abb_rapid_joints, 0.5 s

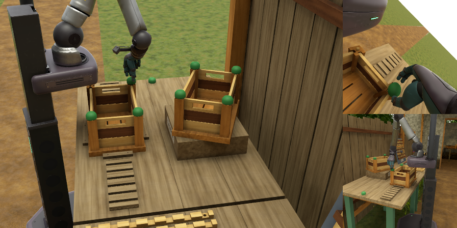R joints -13 35 -35 131 -113 -62 14, 319 24 203, 0 0 -100, 0 100 0, 44, tips 15 17 124, 24 76 126, 6 76 126, -10 40 64, -21 39 58. Torso joints 822. Base. Camera -212 -1546 977, 36 78 -51, 91 -42 1
MoveAbsJ [-13.0,35.2,-34.8,131.4,-112.8,-61.5,14.2], vmax, fine, tool0;
g_MoveTo 43.9;
Set_thumb [14.9,17.5,124.4];
Set_index [23.7,76.5,125.6];
Set_middle [5.9,76.3,125.5];
Set_ring [-9.6,40.4,63.9];
Set_little [-21.2,39.0,57.7];
Set_torso [822.1];
Set_base [0.0,0.0,0.0];

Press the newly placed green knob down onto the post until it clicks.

MoveAbsJ [-14.3,32.6,-36.1,131.6,-114.9,-61.6,16.9], vmax, fine, tool0;
g_MoveTo 36.5;
Set_thumb [14.5,20.9,124.0];
Set_index [23.7,72.3,125.0];
Set_middle [7.0,73.2,125.0];
Set_ring [-9.6,40.4,65.7];
Set_little [-21.4,39.0,59.7];
Set_base [0.1,-0.2,0.0];
